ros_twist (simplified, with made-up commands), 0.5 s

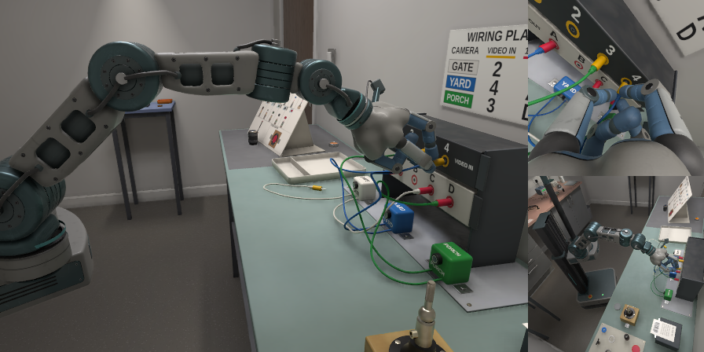R 677 -500 180, 70 -38 -60, -48 -88 0, 6, tips 0 -11 158, 21 0 156, 0 14 158, 24 0 98. Base. Camera 63 -824 393, 57 75 -34, 79 -61 -3

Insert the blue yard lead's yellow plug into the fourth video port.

twist: {linear: {x: 0.000, y: 0.000, z: 0.000}, angular: {x: 0.00, y: 0.00, z: 0.00}}
gripper: {position: 0.000}
thumb: {thumb_x: 0.000, thumb_y: 0.010, thumb_z: -0.003}
index: {index_x: -0.006, index_y: 0.000, index_z: 0.001}
middle: {middle_x: 0.000, middle_y: -0.018, middle_z: -0.004}
ring: {ring_x: 0.000, ring_y: 0.000, ring_z: 0.000}
cmd_vel: {linear: {x: 0.000, y: 0.000}, angular: {z: 0.000}}
